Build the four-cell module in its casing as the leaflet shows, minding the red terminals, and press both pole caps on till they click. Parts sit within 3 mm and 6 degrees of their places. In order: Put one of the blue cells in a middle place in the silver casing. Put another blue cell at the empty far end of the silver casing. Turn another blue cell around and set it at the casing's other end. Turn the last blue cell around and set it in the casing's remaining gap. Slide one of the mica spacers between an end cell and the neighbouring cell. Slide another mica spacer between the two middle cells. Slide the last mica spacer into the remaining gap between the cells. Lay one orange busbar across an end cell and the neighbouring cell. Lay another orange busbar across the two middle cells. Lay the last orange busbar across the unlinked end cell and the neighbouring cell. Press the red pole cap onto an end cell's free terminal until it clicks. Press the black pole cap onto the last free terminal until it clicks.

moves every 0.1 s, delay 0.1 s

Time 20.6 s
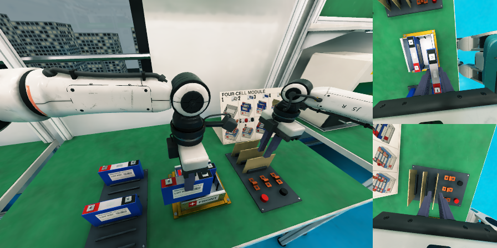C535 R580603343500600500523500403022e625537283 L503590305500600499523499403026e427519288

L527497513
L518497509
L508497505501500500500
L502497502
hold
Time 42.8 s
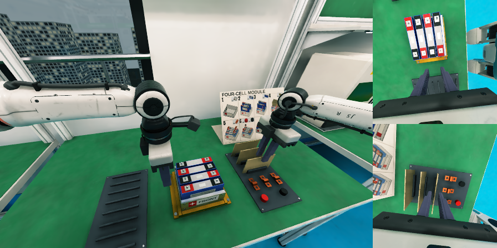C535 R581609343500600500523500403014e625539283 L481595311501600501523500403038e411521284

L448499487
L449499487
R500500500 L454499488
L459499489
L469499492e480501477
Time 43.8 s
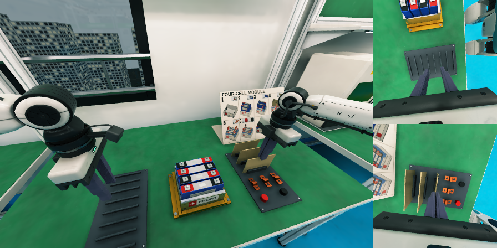C535 R581609343500600500523500403002e625539283 L444594301501600500523500403038e381524260

R499489500
R498477499
R489468496e497489503
R479465491499500501500e495488506
R469467487499500501500e493487508
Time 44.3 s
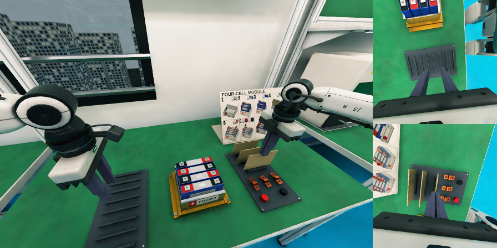C535 R579600342500600500523500403002e625536283 L444594301500600500523500403038e381524260

R462470484
R459471482500499501500
R458472482499499502500
R458473482499500502500
R457476482
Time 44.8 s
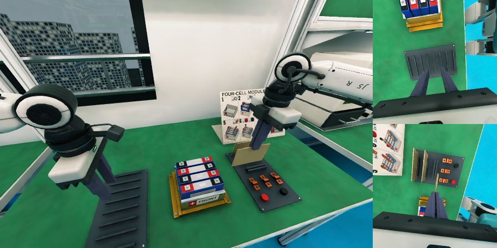C535 R559583334498600499523500403002e619529289 L444593301500600500523500403038e381524260

R455483481500500502500
R452492480e477485517
R451497480499500502500e474485518
R452499480499500502500e472488518
R455501481499500502500e472492517
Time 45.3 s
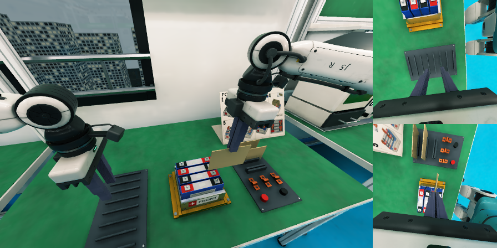C535 R533576323496600499523500403002e606521299 L444594301500600500523500403038e381524260

R461502483500500502500e473492514
R470501488e479492509
R480500492e486496506
R490500496e493501504
Re499500501
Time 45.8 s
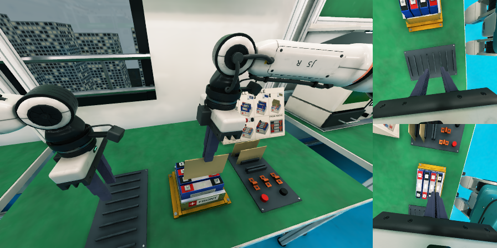C535 R515576315494600499523500403002e593516306 L444594301500600500523500403038e381524260

R500500500
hold
R500500500500500501500
R500504500
R500510501
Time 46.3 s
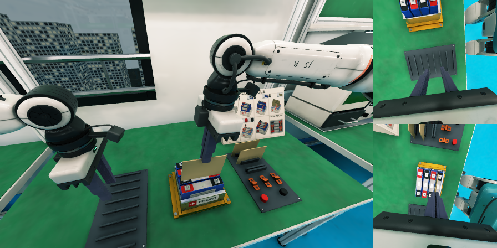C535 R514577315493600499523500403002e593517306 L444594301500600500523500403038e381524260

R500515501
R500517501
R500518500
R500519500
R500520500
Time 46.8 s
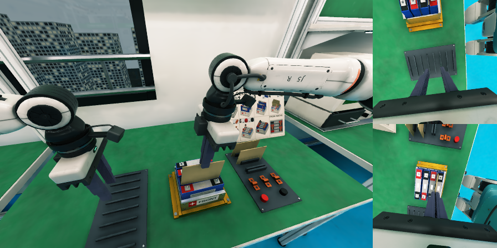C535 R514585315493600498523500403002e593521307 L444594301500600500523500403038e381524260

R500519500
R502518500
R503517500
R500517500501500498500
R496517499502500495500e484499507
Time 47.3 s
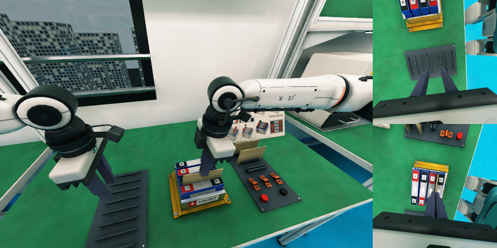C535 R514595315493600498523500403002e594526309 L444594301500600500523500403038e381524260

R496517499501500495500e482498507
R497515500501500497500
R498512500
R499508500500500499512
hold
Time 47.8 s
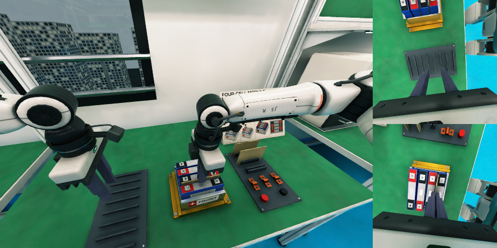C535 R513604315499600501523501403002e588526311 L444594301500600500523500403038e381524260

hold
R500500499
hold
R500500500
hold
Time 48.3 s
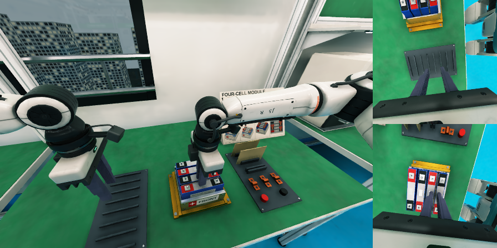C535 R513605315500600500523500403014e587527312 L444594301500600500523500403038e381524260

hold
hold
R501490500
R504480502
R515480510
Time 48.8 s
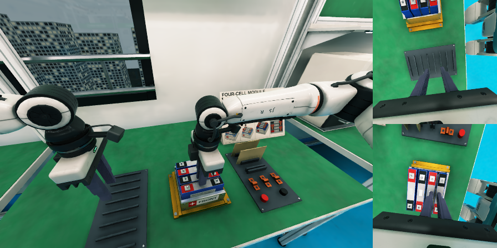C535 R513603315500600500523500403014e587526311 L444594301500600500523500403038e381524260

R528486518500500500503
R537494523
R542501525
R543505526
R543505527500500499504e525505483
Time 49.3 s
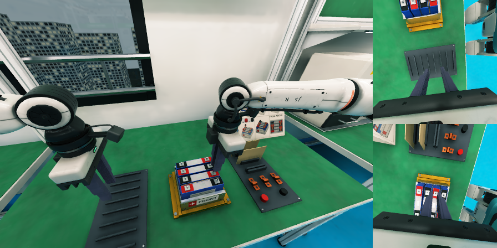C535 R528597324499600500523500403014e601527305 L444594301500600500523500403038e381524260

R543505527
R542505527500500500506
R542505526
R543505526
R543505526
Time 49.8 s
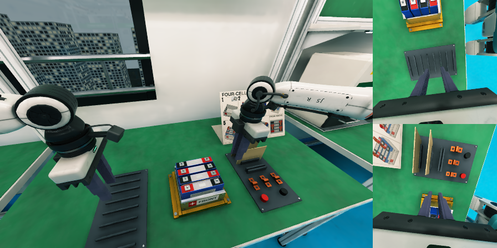C535 R552600339499600500523500403020e614531296 L444594301500600500523500403038e381524260

R542505526
R538505525501500499500
R533504521
R525503516
R517502511500500499500e500496499
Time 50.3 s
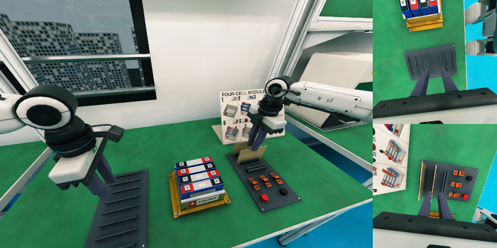C535 R573602352499600500523500403020e618535292 L444594301500600500523500403038e381524260

R508501506e499495500
R502499502e500500500
Re500500500
hold
hold
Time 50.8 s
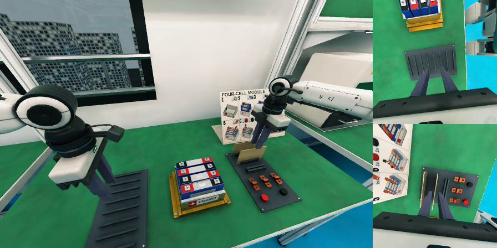C535 R578603355500600499523500403020e618534292 L444594301500600500523500403038e381524260

hold
hold
R500506500
R500511500
R500513500
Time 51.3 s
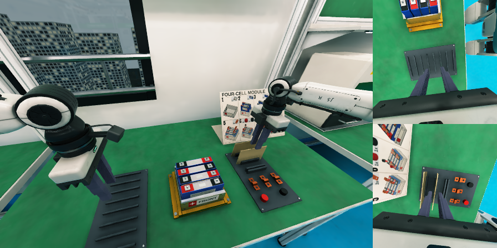C535 R578605355500600500523500403020e618534292 L444594301500600500523500403038e381524260

R500511500
R500507500
R499504500500500500480
R500502500
hold
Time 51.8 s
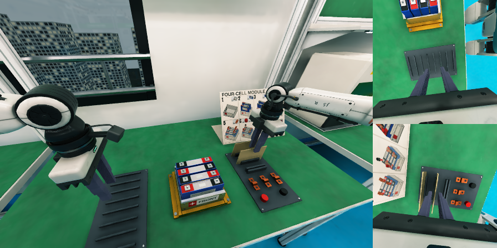C535 R578609355500600499523500403020e618535292 L444594301500600500523500403038e381524260

hold
hold
hold
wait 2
R500489500
R498477499
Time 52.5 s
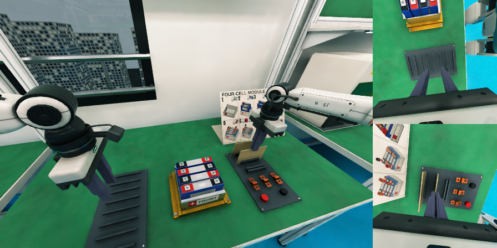C535 R578608355500600499523499403002e618536292 L444594301500600500523500403038e381524260

R490468495
R480465490
R469466485
R462469481500500501500
R459471479499500502500
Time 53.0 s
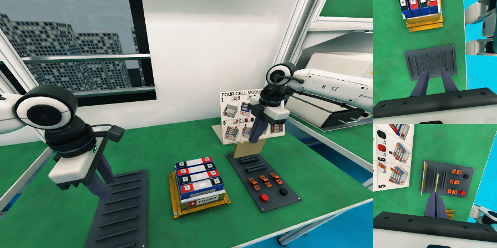C535 R567591350500600500523500403002e616531293 L444594301500600500523500403038e381524260

R459472479499500502500e488485508
R459473480499500502500e485482509
R458476479
R456484478499500502500
R453491477
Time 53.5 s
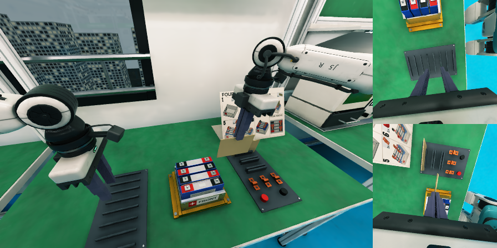C535 R545577339497600499523500403002e609523297 L444594301500600500523500403038e381524260

R452497476499500502500
R452500476
R456501479500500502500e474490512
R461501481500499502500e477490509
R471501485
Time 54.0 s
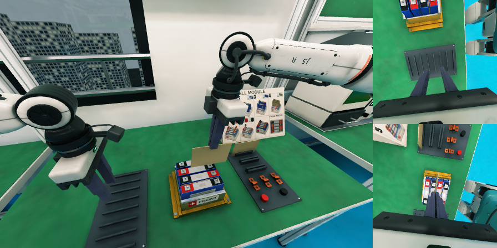C535 R519576326495600499523500403002e596518305 L444594301500600500523500403038e381524260

R480501490499500502500
R490501495
hold
hold
hold
R500504501501501500500
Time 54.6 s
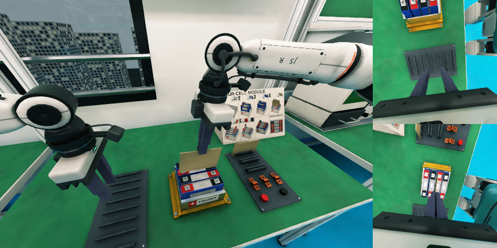C535 R512576322493600498523500403002e590516307 L444594301500600500523500403038e381524260

R500509501502501500500
R500514501
R500517501
R500519500
R500519500
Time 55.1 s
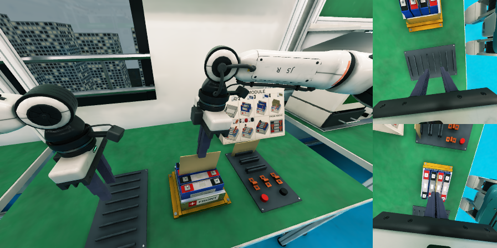C535 R512582323493600500522501403002e590518308 L444594301500600500523500403038e381524260

R500519500
R501519500
R502518500
R503517501
R499517500501500497500e494500503
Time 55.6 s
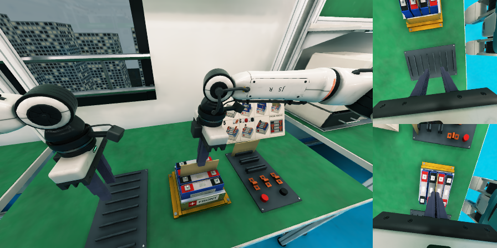C535 R512593323493600499523501403002e591523309 L444594301500600500523500403038e381524260

R496517499502500494500e485497506
R496517499502500494500
R498517499
R499513500500500499500
R499508500500500499512
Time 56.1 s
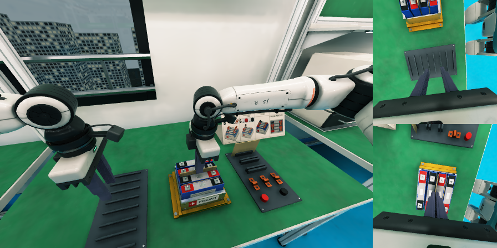C535 R511602323499600502523502403002e586525312 L444594301500600500523500403038e381524260

hold
R500501500
hold
hold
hold
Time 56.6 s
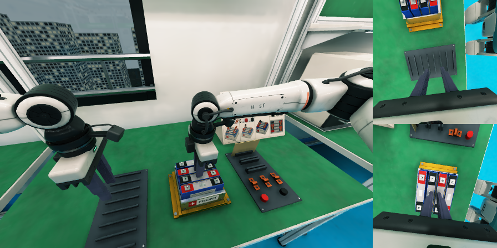C535 R511604323500600502523502403014e584525312 L444594301500600500523500403038e381524260

hold
hold
R501489501
R504480503
R515480510
R528486519500500500503
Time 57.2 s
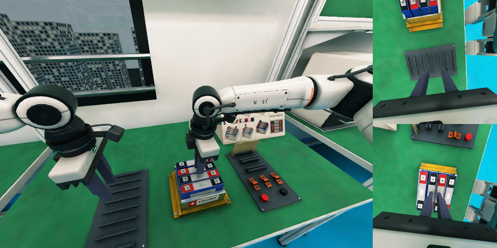C535 R512600323500600502523502403014e586524312 L444594301500600500523500403038e381524260

R537494526
R541502528499500500500
R541505528e525508488
R542505529e522506488
R542505529e520505488
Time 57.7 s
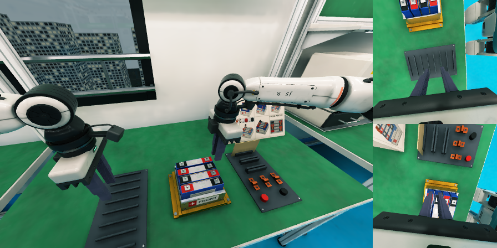C535 R531597336499600501523501403017e600526305 L444594301500600500523500403038e381524260

R542506528
R542505529
R542505529500499499504
R541505529
R541505528
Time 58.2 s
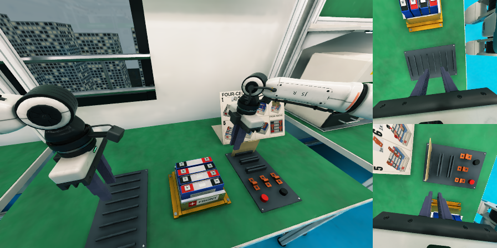C535 R554600352500600500523500403017e609530300 L444594301500600500523500403038e381524260

R538504526
R533504523
R524503518500500500500
R516502512
R508501506
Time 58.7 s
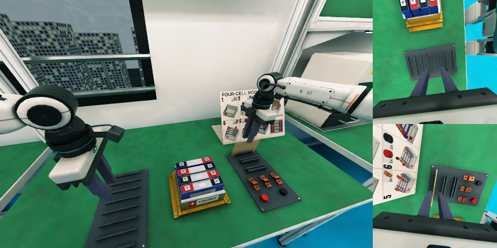C535 R573603365499600499523500403021e610533300 L444594301500600500523500403038e381524260

hold
hold
hold
R501505500500501499500e500498499
R501511500e499500501
